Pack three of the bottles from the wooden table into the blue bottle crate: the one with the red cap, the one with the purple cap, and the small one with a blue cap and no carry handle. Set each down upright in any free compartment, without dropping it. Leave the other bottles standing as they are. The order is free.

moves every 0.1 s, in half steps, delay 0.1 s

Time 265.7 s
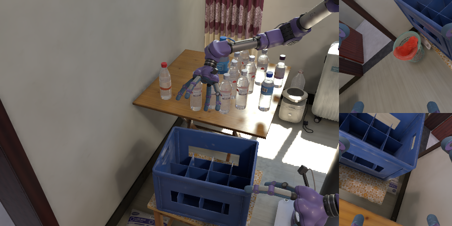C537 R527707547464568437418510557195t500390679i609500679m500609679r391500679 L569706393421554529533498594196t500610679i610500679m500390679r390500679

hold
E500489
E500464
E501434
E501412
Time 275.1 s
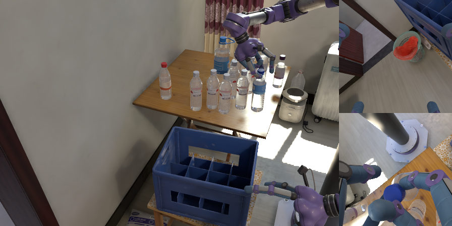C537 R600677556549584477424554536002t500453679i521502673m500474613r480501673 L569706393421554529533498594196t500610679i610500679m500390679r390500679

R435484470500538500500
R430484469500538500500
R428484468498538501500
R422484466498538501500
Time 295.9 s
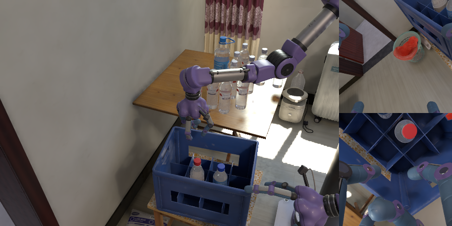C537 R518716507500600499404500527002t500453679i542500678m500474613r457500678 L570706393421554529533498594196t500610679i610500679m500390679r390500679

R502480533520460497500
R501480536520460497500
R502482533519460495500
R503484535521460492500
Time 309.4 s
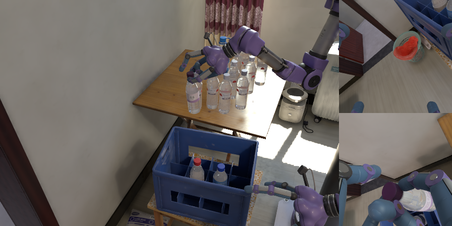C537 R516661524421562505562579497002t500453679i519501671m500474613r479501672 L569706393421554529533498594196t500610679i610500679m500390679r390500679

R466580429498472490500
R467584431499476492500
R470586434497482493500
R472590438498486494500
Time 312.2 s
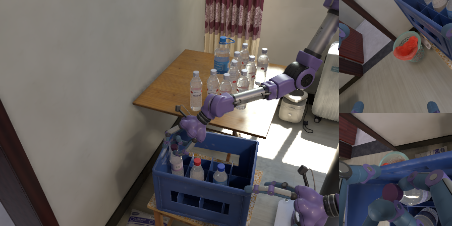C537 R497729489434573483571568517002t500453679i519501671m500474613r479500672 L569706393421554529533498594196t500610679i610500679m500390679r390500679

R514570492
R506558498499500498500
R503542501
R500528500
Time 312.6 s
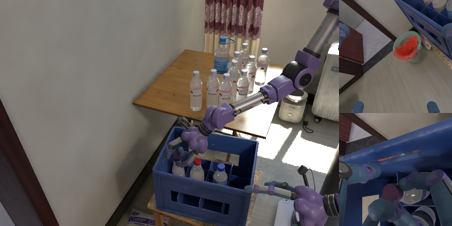C537 R499743487435574484572567518002t500453679i519501671m500474613r479500672 L569706393421554529533498594196t500610679i610500679m500390679r390500679

R502522499
R502516499
R500508500
hold
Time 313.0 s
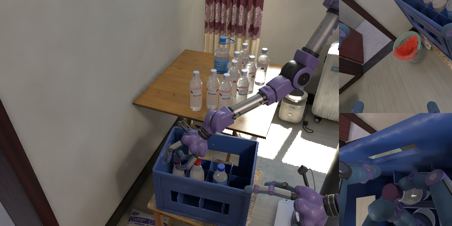C537 R500748487435574484572567518002t500453679i519500671m500474613r479500672 L570706393421554529533498594196t500610679i610500679m500390679r390500679

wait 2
Ri507500499r493500499
Rr493501499
Ri508500499r492501499
R500500500i508500499r492501499
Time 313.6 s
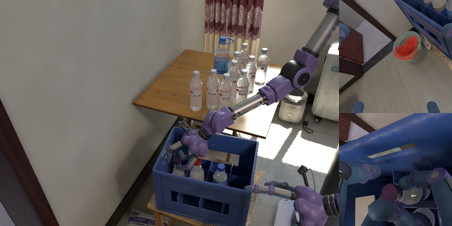C537 R500748487435575484572567518002t500453679i522500670m500474613r475499671 L569706393421554529533498594196t500610679i610500679m500390679r390500679

Ri513500504r486500504
Ri515500506r487500506
Ri509500505r493500504
Ri505500504r497500503
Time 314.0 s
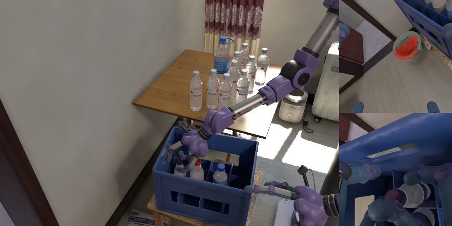C537 R500748487435575484572567518002t500453679i538500674m500474613r460500675 L569706393421554529533498594196t500610679i610500679m500390679r390500679

Ri502500503r498500503
Ri502500503
Ri502500502r499500502
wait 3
R498500501
R497500499
hold
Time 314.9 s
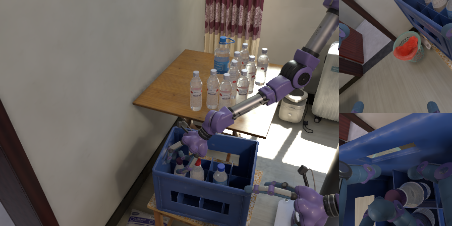C537 R499748487435575484572567518002t500453679i542500679m500474613r458500679 L570706393421554529533498594196t500610679i610500679m500390679r390500679

hold
Rm500499500
hold
R503492501
R505476502
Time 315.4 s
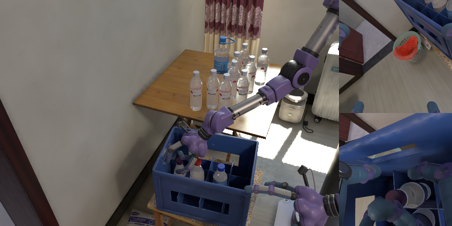C537 R499748487435575484572567518001t500453679i542500679m500474613r458500679 L570706393421554529533498594196t500610679i610500679m500390679r390500679

R507458502499500498500
R510442503499502496500m500501500
R508424503498500494500
R508404503498500494500
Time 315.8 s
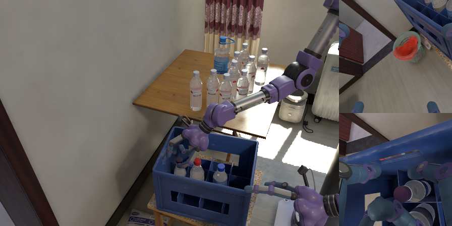C537 R501737488436575484574566517002t500453679i542500679m500474613r458500679 L569706393421554529533498594196t500610679i610500679m500390679r390500679

R501392502499500496500
R493388498501498497500
R488392496503498497500
R490398495504500499500
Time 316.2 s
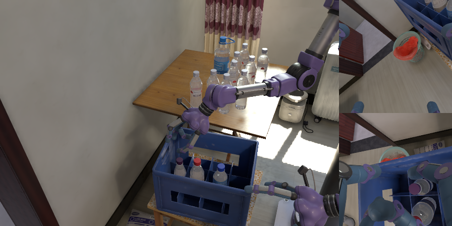C537 R501715488438577483575564517002t500453679i543500679m500474613r458500679 L569706393421554529533498594196t500610679i610500679m500390679r390500679

R493416498504502499500
R497440499504502499500
R499464496
R499486498
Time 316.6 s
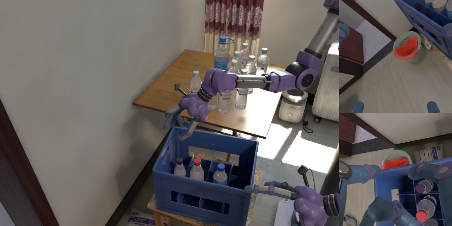C537 R500698487439578485575563518002t500453679i542500679m500474613r458500679 L569706393421554529533498594196t500610679i610500679m500390679r390500679

hold
hold
hold
hold
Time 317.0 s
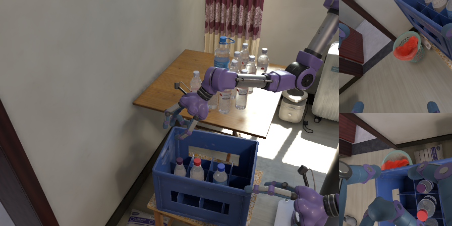C537 R500698487439578485576563518002t500453679i542500679m500474613r458500679 L570706393421554529533498594196t500610679i610500679m500390679r390500679

R500500500
hold
hold
hold
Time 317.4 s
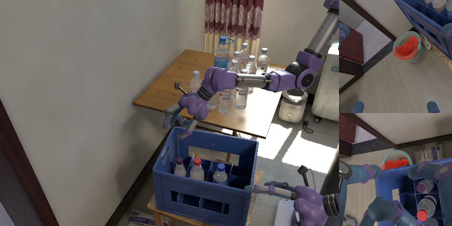C537 R500698487439578485576563518002t500453679i542500679m500474613r458500679 L569706393421554529533498594196t500610679i610500679m500390679r390500679

hold
hold
hold
hold
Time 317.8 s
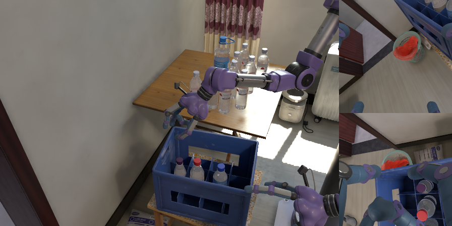C537 R500698487439578485576563518002t500453679i542500679m500474613r458500679 L570706393421554529533498594196t500610679i610500679m500390679r390500679

done
